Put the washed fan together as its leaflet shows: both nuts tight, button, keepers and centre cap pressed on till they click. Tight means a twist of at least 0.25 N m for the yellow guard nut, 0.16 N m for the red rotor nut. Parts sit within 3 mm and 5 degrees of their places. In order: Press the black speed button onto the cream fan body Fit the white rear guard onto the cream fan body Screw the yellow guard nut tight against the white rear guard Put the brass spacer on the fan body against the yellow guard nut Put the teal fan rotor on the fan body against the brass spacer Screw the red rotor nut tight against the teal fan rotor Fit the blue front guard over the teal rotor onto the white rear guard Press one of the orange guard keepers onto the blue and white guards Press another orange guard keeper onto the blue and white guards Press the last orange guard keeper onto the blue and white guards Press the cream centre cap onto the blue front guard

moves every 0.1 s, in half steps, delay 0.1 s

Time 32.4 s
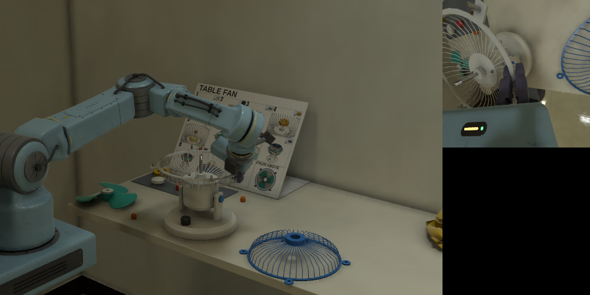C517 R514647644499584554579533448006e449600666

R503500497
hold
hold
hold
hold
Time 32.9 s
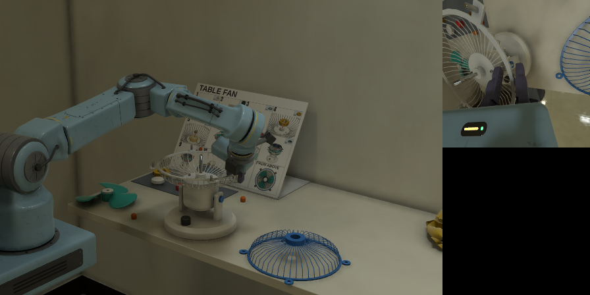C517 R514647644499584554579533448023e450600665

hold
R500492496
R500482489
R500472483501498498500
R500468483499494497500
R498474495495486491500
R496482509491472484500
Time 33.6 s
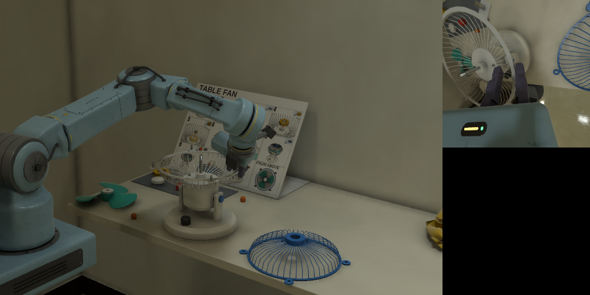C517 R514642641499584554580533450023e450594663

R492484525487454473500
R491480533483440467500e461492521
R487480542480428464500e454488523
R485482548478420463500e451478519
R484480550480414464500e450478519
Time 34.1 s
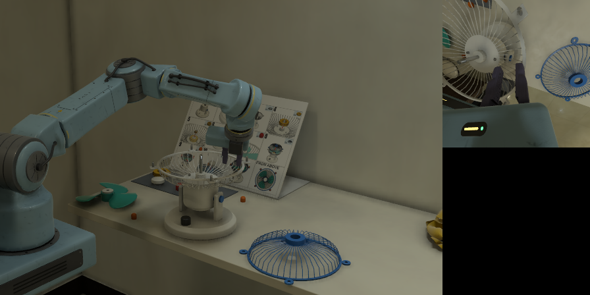C517 R512637648499591541599505490023e442590667

R483482554483410467540
R480488555483410472540
R478490556484410474540e452476511
R476490561486406475537e453478509
R473492567487402478500e455476506
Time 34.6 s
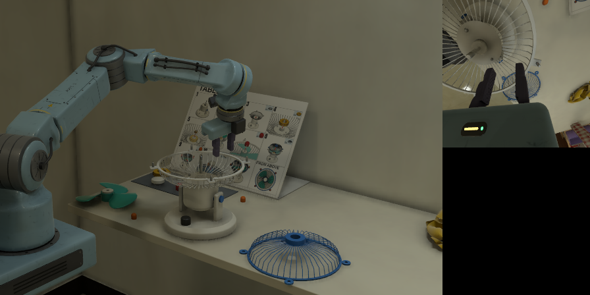C517 R507633662500597525571483568043e429583671

R470496565490404481500e458474503
R466500570492402482500e458476503
R463506571491400484500e461478502
R461510575493400484500e465482501
R459514576495400485500e468484500
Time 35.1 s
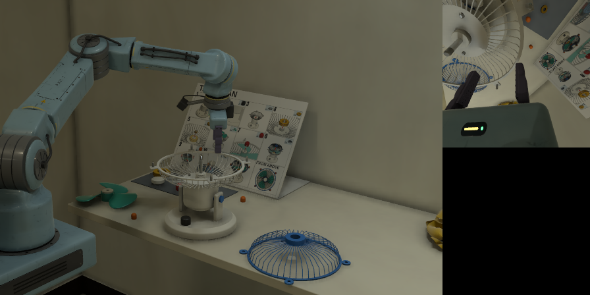C517 R499632680500599515485486598067e418576672

R456518577496398488500e470486499
R455524575496400488500e476492501
R455530575498400488500e479500504
R450536577498398488500
R451542575498400488500
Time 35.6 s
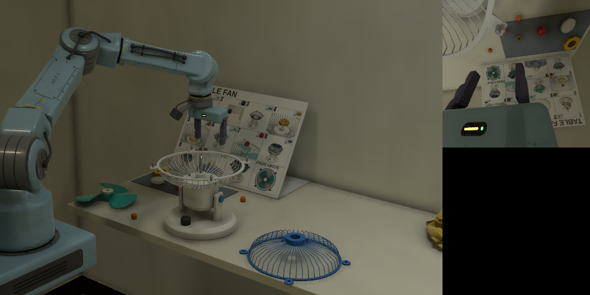C517 R488638701500599510410496543067e411574672

R451548575497398490500e491514507
R451554573497396490500e496522511
R450558571497398492500e499528513
R450560571497400492500e503534514
R451562569496400494500e507544516
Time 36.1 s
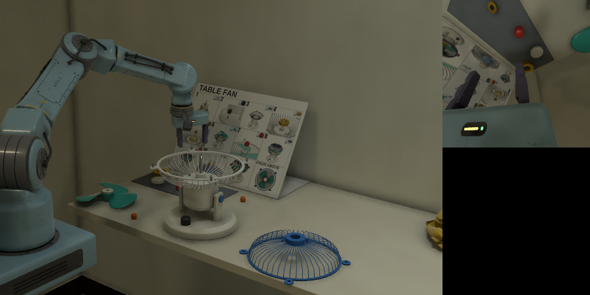C517 R474651722500600507414504450067e409578675

R453560565495402496500e511548515
R457558560495408496500e513552516
R461552554495418496500e514552514
R468544543496434499500e513548510
R477532532496450500500e512544507
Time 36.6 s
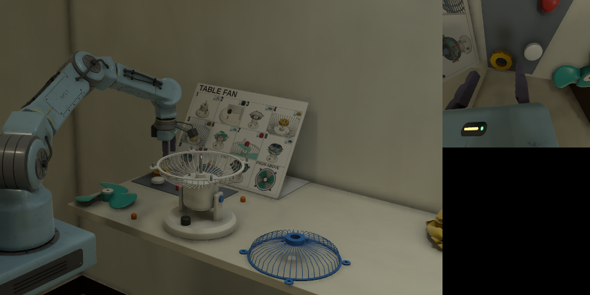C517 R462667739501600502485502401067e412591679

R483522521497466501500
R490514513498480499500
R496506505500492500500
hold
hold
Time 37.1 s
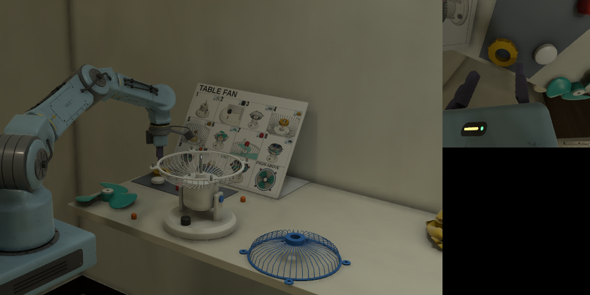C517 R458672744501600499514499401067e414599680

hold
hold
R503506499
R506514496
R507526494
R507536494
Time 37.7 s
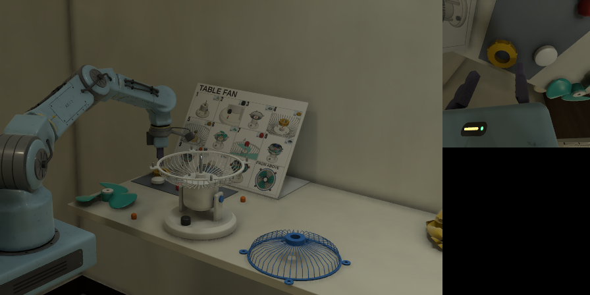C517 R459674744501600500514500401067e414599680

R503538497
R500536500
R497524501
R500516500500500500489
R501506503
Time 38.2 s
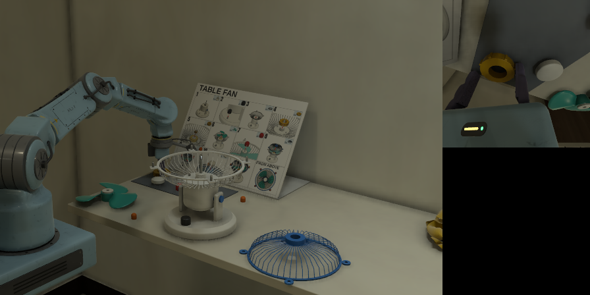C517 R459683743501600500514500401067e415604680

R500502506
hold
hold
hold
R500500500499500502460
